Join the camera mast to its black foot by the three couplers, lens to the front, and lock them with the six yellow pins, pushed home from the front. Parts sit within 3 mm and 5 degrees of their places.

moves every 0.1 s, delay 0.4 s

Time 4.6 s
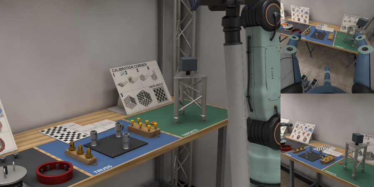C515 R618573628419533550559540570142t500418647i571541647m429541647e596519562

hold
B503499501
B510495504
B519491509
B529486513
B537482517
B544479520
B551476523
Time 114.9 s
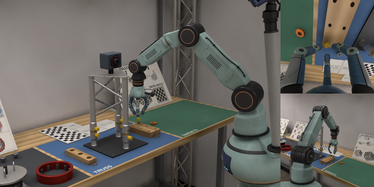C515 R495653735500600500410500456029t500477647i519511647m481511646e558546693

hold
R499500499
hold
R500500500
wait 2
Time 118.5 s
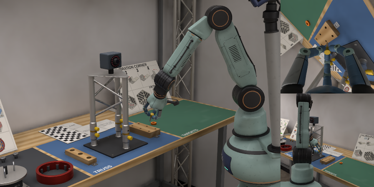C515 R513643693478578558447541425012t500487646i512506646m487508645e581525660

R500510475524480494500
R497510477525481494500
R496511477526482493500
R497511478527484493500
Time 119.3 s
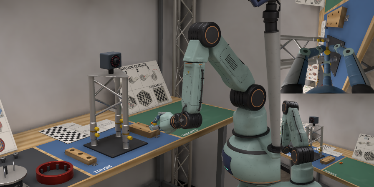C515 R515647669446535577494589455012t500487646i512506646m487508645e561542633

R499505492512495498500
R499502496506498499500
Rt500511494i483492490m515491491
R500500500
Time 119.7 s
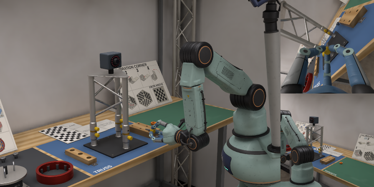C515 R513651659433510573510599495012t500487646i512506646m487508645e552560619

hold
hold
R496500499
R492500497t500512494m516490490
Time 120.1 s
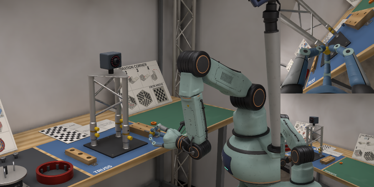C515 R513653656428500570512598513012t500487646i512506646m487508645e550566615

R485499494500501500500
R479499492
R476499491500501500500
R475499491
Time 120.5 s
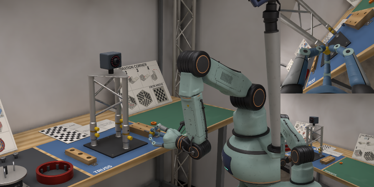C515 R512653656428500570512598513012t500487646i512507646m487508645e550566616

R479500495
R483500501499500500500
R487500505
R490500508
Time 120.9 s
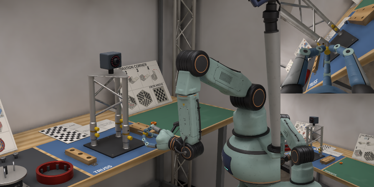C515 R505652653429500571512598513012t500487646i512507646m487507645e549566617

R491500509
R491500509
R490500510
R490500511
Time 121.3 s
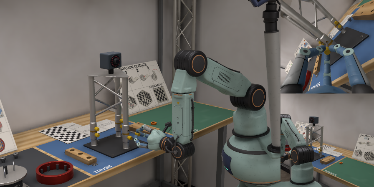C515 R496652652430500572512599512012t500487646i512507646m487507645e547566620

R489499511
R490500510
R493500507
R496500504
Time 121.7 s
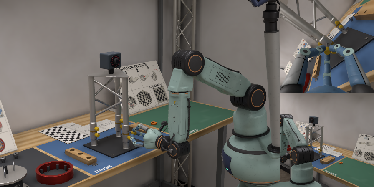C515 R492652656430500571512599512012t500487646i512507646m487507645e545566624

R498500502
hold
hold
Rt500506498i491496496m508495496
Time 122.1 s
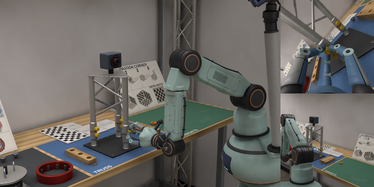C515 R487652660430500571512599512012t500487646i512507646m487507645e543567627

Rt500501500i499500500m501500500
Rt500498500i502501500m498501500
Rt500496500i503502500m497502500
Rt500493500i506504500m495503500
Rt500493500i506504500m494504500
Rm497502500
Rt500495501i502501500m499501501
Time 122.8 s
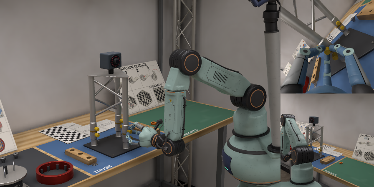C515 R487652661430500571512599512015t500486646i513507646m486508646e543567628

R503500497t500499501
R508500492
R514499487501500499500t500488500i512506500m489506500
R519499482501501497500t500480500i518510500m482510500
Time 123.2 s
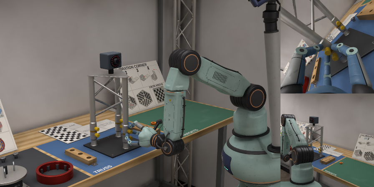C515 R487652661430500571512599512027t500479646i518511646m481511646e543567628

R519497483501501493500
R514494489501501488500i510506500
R510493495501502484500
R507492497501502483500
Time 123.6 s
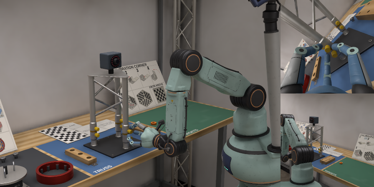C515 R490652658430500571513598512033t500475647i521512646m479512647e544566625

R506492498501501483500
R506492498501500483500
R507491498501499482500
R507491498501499482500
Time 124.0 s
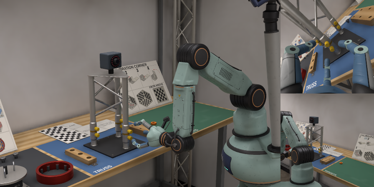C515 R497650653432511572529595513069t500457647i537521646m463521647e551559622

R507492498501498482500
R506492498500498483500
R506492498500498484500
R506492498500497484500
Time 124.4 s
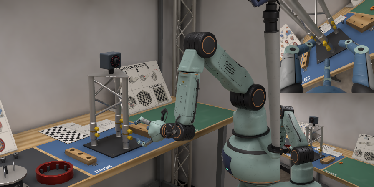C515 R500647651436527572553584515070t500457647i537521646m463522647e558548627

R504494498500497486500
R503496499500498491500
R501498500500499495500
R501499500
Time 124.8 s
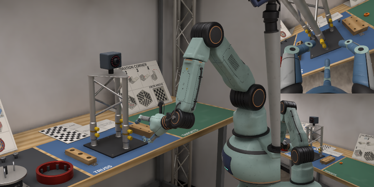C515 R502645651442540571570569518070t500457647i537521646m463522647e566540632

hold
hold
hold
hold
